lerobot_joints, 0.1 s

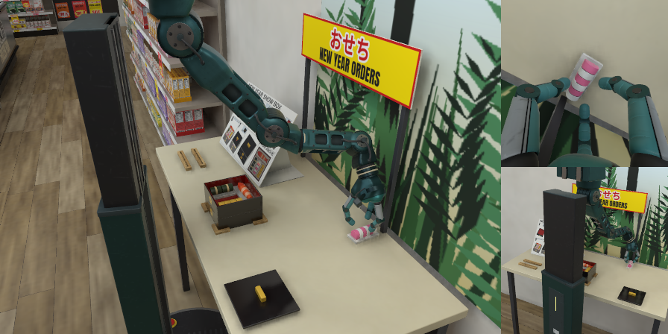R joints 2 34 48 -40 -72 -100, 575 -82 51, 0 0 -100, -30 95 0, 52, tips 0 -34 153, 30 17 153, -30 17 153. Torso joints 830. Base. Camera 90 -1014 810, 13 86 -49, 99 -16 -2
{"j1.pos": 1.7, "j2.pos": 34.0, "j3.pos": 48.4, "j4.pos": -39.8, "j5.pos": -72.0, "j6.pos": -99.8, "grip.pos": 35, "thumb_x.pos": 0.0, "thumb_y.pos": -34.2, "thumb_z.pos": 152.5, "index_x.pos": 29.6, "index_y.pos": 17.1, "index_z.pos": 152.6, "middle_x.pos": -29.6, "middle_y.pos": 17.1, "middle_z.pos": 152.7, "t1.pos": 830.2, "forward.pos": 0.0, "left.pos": 0.0, "turn_left.pos": 0.0}

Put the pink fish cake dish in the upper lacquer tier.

{"j1.pos": 1.8, "j2.pos": 35.3, "j3.pos": 41.8, "j4.pos": -41.0, "j5.pos": -67.9, "j6.pos": -96.3, "grip.pos": 35, "thumb_x.pos": 0.0, "thumb_y.pos": -34.3, "thumb_z.pos": 152.5, "index_x.pos": 29.5, "index_y.pos": 17.3, "index_z.pos": 152.6, "middle_x.pos": -30.2, "middle_y.pos": 17.1, "middle_z.pos": 153.0, "t1.pos": 830.2, "forward.pos": -0.1, "left.pos": 0.0, "turn_left.pos": 0.0}
